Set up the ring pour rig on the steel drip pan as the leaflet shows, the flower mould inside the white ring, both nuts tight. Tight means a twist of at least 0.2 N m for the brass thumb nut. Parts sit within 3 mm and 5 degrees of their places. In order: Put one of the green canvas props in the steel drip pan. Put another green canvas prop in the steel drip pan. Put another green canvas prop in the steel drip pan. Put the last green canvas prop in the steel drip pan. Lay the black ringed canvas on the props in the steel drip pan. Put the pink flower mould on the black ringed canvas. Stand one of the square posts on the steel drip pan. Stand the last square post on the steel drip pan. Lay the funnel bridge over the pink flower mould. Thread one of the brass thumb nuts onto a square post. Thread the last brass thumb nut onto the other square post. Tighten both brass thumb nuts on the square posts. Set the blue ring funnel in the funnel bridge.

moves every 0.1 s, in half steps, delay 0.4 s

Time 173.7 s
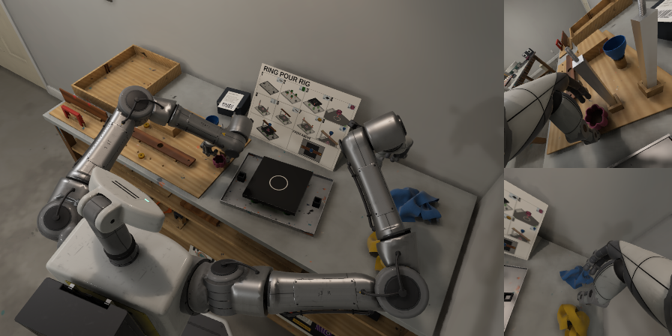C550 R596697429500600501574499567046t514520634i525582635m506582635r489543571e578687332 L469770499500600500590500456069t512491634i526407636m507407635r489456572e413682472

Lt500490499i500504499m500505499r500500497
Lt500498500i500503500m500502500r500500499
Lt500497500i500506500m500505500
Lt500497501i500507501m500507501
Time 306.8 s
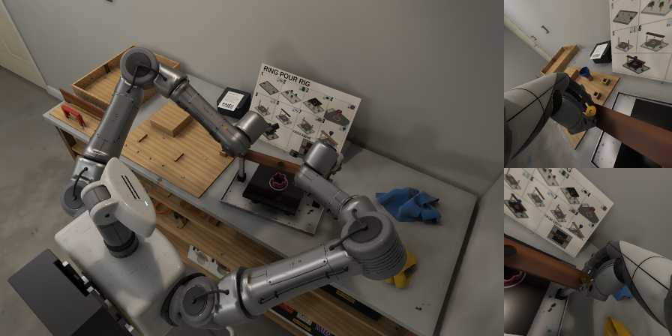C550 R561737449500600500562500579018t516536634i526570635m507569634r489543569e559659343 L492737479500600500542500409017t516465633i525431635m507434635r490457570e424651474

R496496501498610499500t501514496m500495499r500501497 L498498499499610498500t500487496i499508498m500507498r500500497
R496496499499610498500t500514496r500501497 L498498499498610499500t500489497i499506498m500505498r500499497e401540534
R498496499498612499500t500513496i498492498m500496499 L498498499499610498500t500491498i499505499
R499496498498596499500t500506498i499496499m500498499e459524584 L499498498499596498500t500496499i499503499m500502499r500500499
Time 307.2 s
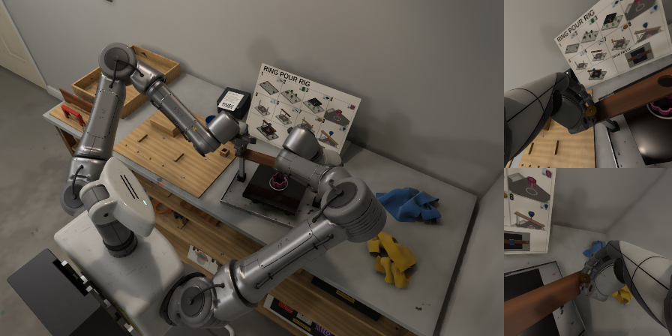C550 R561737449499600501599501513016t516536634i526570635m506567634r489543566e552653359 L492737479499600500466500406015t516465633i526431635m506435635r490456566e407653483

R499498498498574499500t500501500i500501500m500500499r500499502 L499498498499574498500t500499500i501500500m499500500r500501502
R501498496498546499500t500499500m500501500 L499498498499544498500t500500499i500499500m500499500e487500501
R501498496i500501500m500501500 L501498498499518498500m500499500
Rt500500499i500501500m500501500 Lt500501500i499499500m500498500
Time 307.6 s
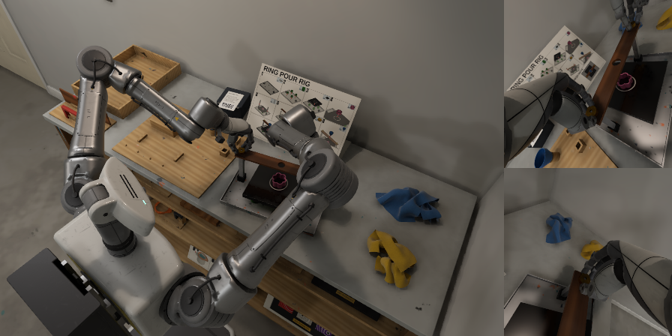C550 R561737449500600502577501437017t516536634i526570635m506567635r489544562e542654379 L492737479499600501408499460016t516465634i525431635m506435635r490456563e387660489

Rt500499500i500502500m500502500 Lt500501500i500499500m500498500
Rt500497500i500504500m500504500 Lt499505500i500495500m500495500r500500501
Lt499505500m500494500r500500503
Rt499496500i500501500r500500501 Li500497500m501494501r500500505
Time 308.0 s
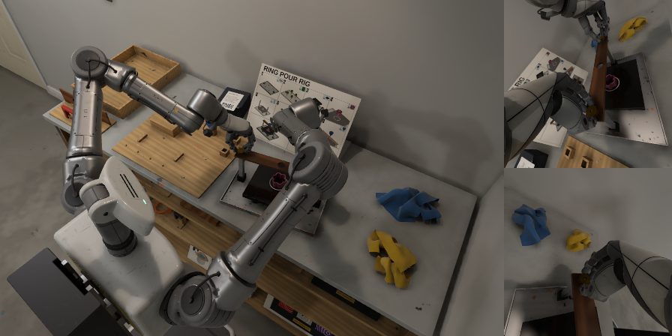C550 R561737449500600501557500418020t516533634i526572635m506568634r489543564e538657387 L492737479500600500401500487019t516467633i526429635m506434635r490457565e382661489

Ri500499500r500500502 Li500501500
L499498496t500501501r500500503
Rt500499500m500501501r500500503 Lr500500502
R499498498500482500500t500499500r500500504 L499498498500482500500
R499498498500458500500t500499500i499500500m501501501r500500504 L501496498500458500500
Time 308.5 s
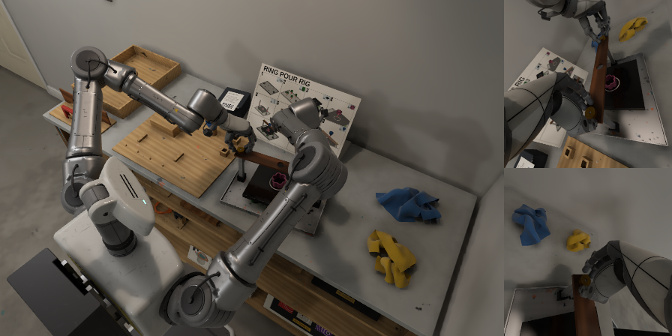C550 R561737449500600500557500418027t515530634i526575635m506572634r489543565e538657387 L492737479500600500401500486030t515472634i526424635m506427635r490457568e382661489

R499498496500430500500t500499500m501501500 L501498496500430500500
R499498496500408500500 L499498496500406500500e561484491
R499498496502394501500r500500501e539486422 L501498496500394500500
R502498494502390501500 L502498494502390501500
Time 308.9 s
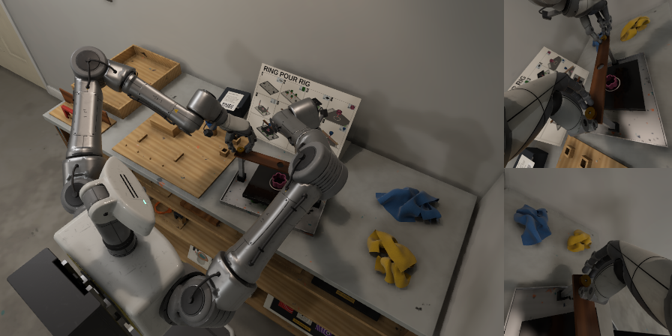C550 R561737449500600500562500421029t515528634i526574635m506573635r489543568e538656386 L492737479500600500402500481030t515473634i525426635m507426636r490457571e382661490

R502498494502390501500 L502498494501390502500e616464459
R501500496501390502500m500499500 L502500494501390502500t500498500i500501500m500502500
R501498498501390502500t501504500i500496500m500495500e550526400 L501500496503390505500t501495500i500505500m500506500e615476448
R501498498504392501500 L499500498501392504500t501494500
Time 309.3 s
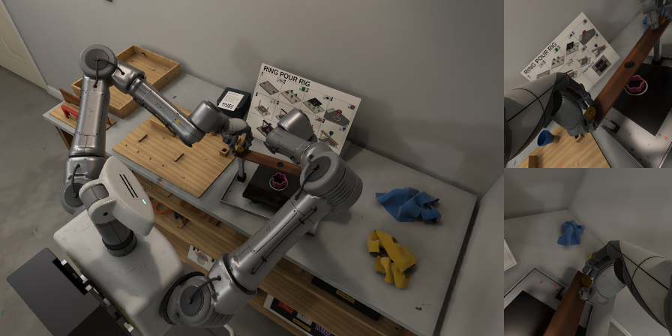C550 R560737450500600499597499474030t515528634i525574635m507574635r489543571e545652373 L492737479501600499433499426030t515473634i526426635m507426636r490457571e392658488

R499498498504408501500i500495500m500495500 L497498497501408502500i500505500m500505500
R499498498504434501500t501503500i500496500m500497500e517518457 L496498499501434502500t500495498i500502499m500503498
R500496500502480501500t500504499i500498499m500497499 L496498501501478504500t501488496i499505498m499506497r500500497
R498496501502528501500t501514496i499493498m499493497r500500497 L496500501499526502500t501484495i499506498m499508496
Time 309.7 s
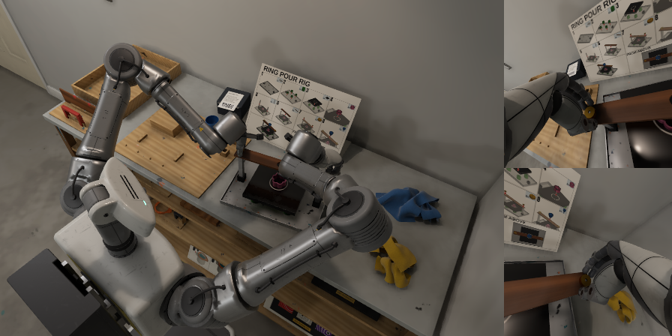C550 R561737449500600499585500553029t515528634i525573635m507573635r489543571e555655353 L492737479501600499509499400027t515471634i526427635m507428636r490457571e415651479

R493496502502568501500t502523492i498489496m499490495 L494498498500568500500t501484495i499507498r500500497e458500521
R494496500500596500500t502522492r500500497 L494498498500594500500t501481494i499509497m500510496r500500497
R496496499500608500500t501520493i498488496m500492497r500500497e460472597 L494498500500606500500t501482494r500500497
R498496501500610500500t501519494r500500497 L496498501498610499500t501482494r500500497
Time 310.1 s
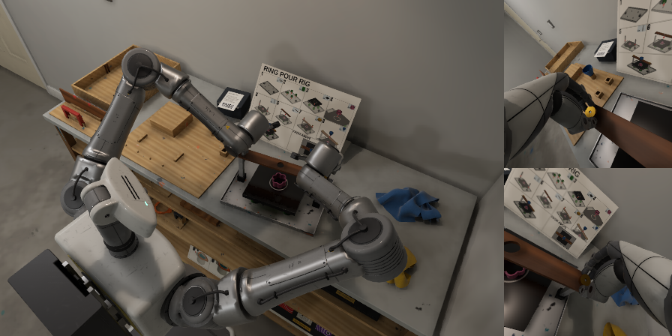C550 R561737449501600500551500586020t515532634i525569635m507568635r489543571e559659342 L492737479500600500553500415019t516467634i526431635m507431635r490457571e425651474

R496496501498610499500t501518494m500493498r500500497e445484611 L498498501499612498500t501483494m500507497r500500497e392534548
R496496501498612499500t501517495i499490497m500494498r500500497 L498496499499612498500t501484495r500499497
R498496499499612498500t500515495m500495498r500501497 L496496499499612498500t500485495i499508498r500499497
R498496499496610499500t500512496i499492498m500496498e451522596 L499498498499610498500t500487496i499507498m499505498e419532520
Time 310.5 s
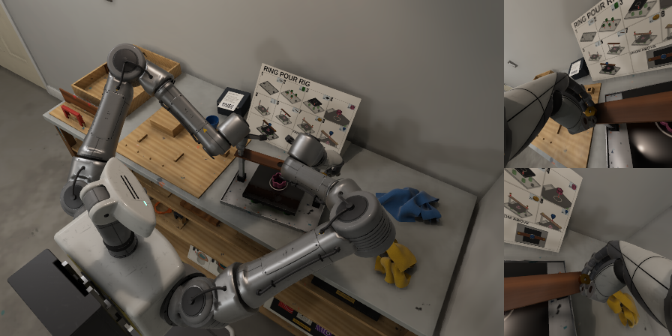C550 R561737449499600501592500539016t516535633i525569635m506565634r489543568e554655355 L492737479499600500493500400017t516465633i526431635m507433635r490457566e412652481

R498496499496592499500t500505498i499497499m500498499r500500501 L500498500499592498500t500494498i499503499m500502499r500501500
R499498498498566499500t500500499i499500500m499500500 L499496498499566498500t500500499i499500500m500499500r500501502
R501498496500522500500t500499500i500501500m500501500 L499496496499520498500t500501500i500499500
R499496496500474500500 L501496496499474498500m500499500
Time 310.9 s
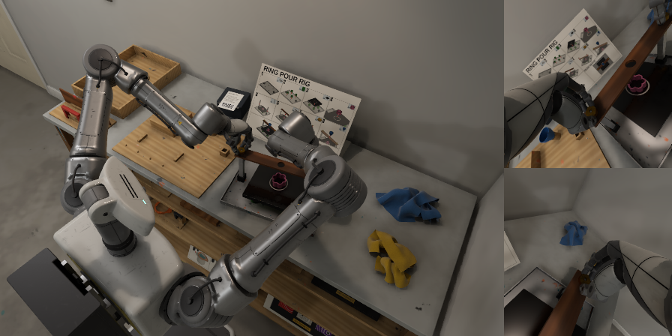C550 R561737449500600502591501458016t516535633i526568635m507565634r489544564e544653376 L492737479499600500421499438016t516465633i526431635m507434635r490456563e390660489

R499496496500432500500i500501500m500501500 L501498496500432500500t500501500i500499500m500499500e532496499
R499498496500406500500t500499500i500503500m500503500e527480441 L499498496500406500500t500501500i500498500m500498500
R500500494500394500500t499497500i499504500m500504500 L502498494500394500500t500503500i500496500m500497500
R502498494500390500500t499496500i500504500 L502498494502390501500e603464469
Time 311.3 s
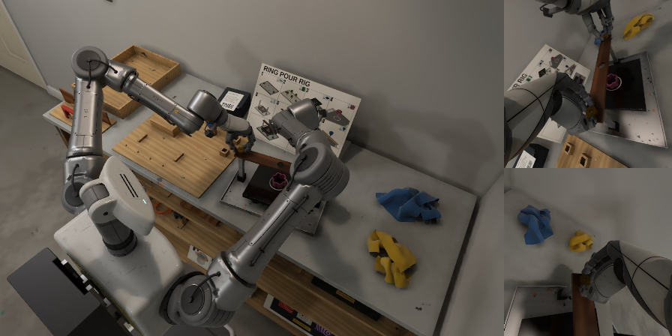C550 R561737450500600501562500422019t516532633i525569635m506566634r489544565e539656386 L492737479499600500402500480019t516467633i525430635m507433635r490457563e382661490

R503500497502390501500i500502500m500504500r500500502 L503500497502390501500i500499500m500498500
R501500496502392501500t500500501i501499500m500501501r500500507e554520401 L501498496501390502500t500501501i500500501m500500501r500500508e616468452
R501500496502392501500t501504501i500496500m500497501 L501498498501390504500t500497501i500503501m500504501
R499498498502392501500i500495500m500497501e543532408 L499498498503390505500i500504500
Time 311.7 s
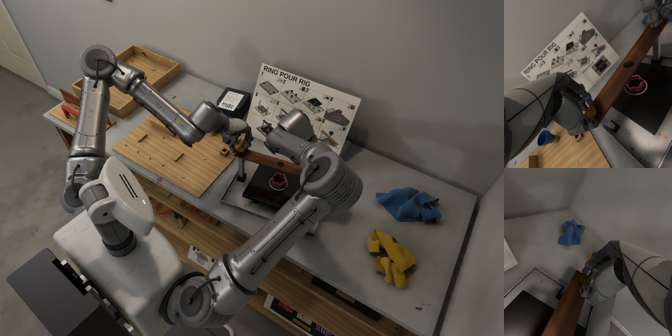C550 R560737449500600500597500474023t515531633i525573635m507569634r489544565e545652373 L491737479500600499433499426023t515469633i526428635m507430635r490457564e392658488

R499498498502408501500t501505500i500495500m500496500 L499500498503408503500t501496500i500506500
R501498498503434503500t500501500i500499500m500499500 L499498498501434502500t500495499i500504499m500503499r500500499
R500498500503478503500t501508498i500497499m500496499r500500499 L496498499499478502500t501489497i499505499m500505498r500500497
R498498501502526501500t501515495i499494498m500494497r500500497e495496517 L494498498499526502500t501486496i499506498m499507497e491498504
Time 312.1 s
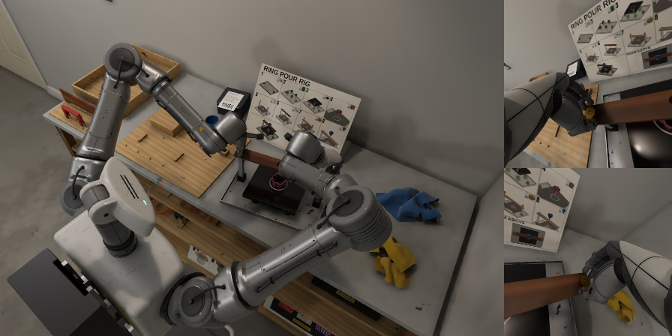C550 R561737449501600499585500553027t515529634i526573635m507571635r489543570e556656353 L492737479501600499509498400026t515470634i526426636m507430636r490457570e414652479

R494498500500568500500t501516495i499493498m500493497 L494498500500568500500t500492498i499503499m499505498r500500497
R494498498500596500500t501514496i499493498r500500497e472476577 L494498500500594500500t500494498r500500497
R496496501500608500500t501513496i499492498r500500497 L496498501500608500500t500493498i499504499m500504498r500500497
R496498501500610500500t501513496r500500497e450476608 L496498501501610498500t500492498i499507498m501504498r500500497e401526548
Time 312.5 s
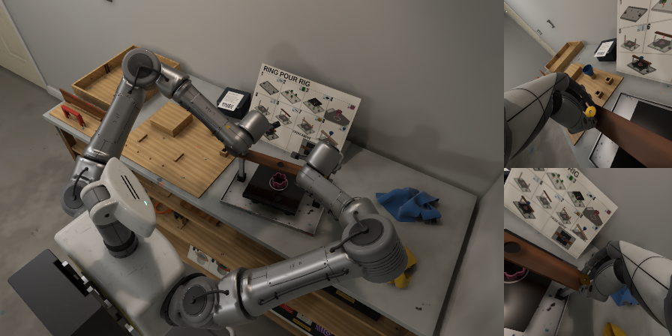C550 R561737449500600500551500586020t516533634i526570635m507568635r489544571e560659342 L492737479501600500553500415019t516467634i526431635m507432636r490457570e425651474

R496498501498612499500t501512496r500500497 L498498499499610498500t500491498r500500497
R496496499498612499500t501511497i498493498r500500497 L498496499499610498500t500491498m500504499r500499497e395540540
R498498499498610499500t501511497m500495498r500501497 L498498499499610498500t500491498r500499497
R500498500496608499500t500510498i499495499m500496499e451520598 L499498498499610498500t500492498i500505499m500503499
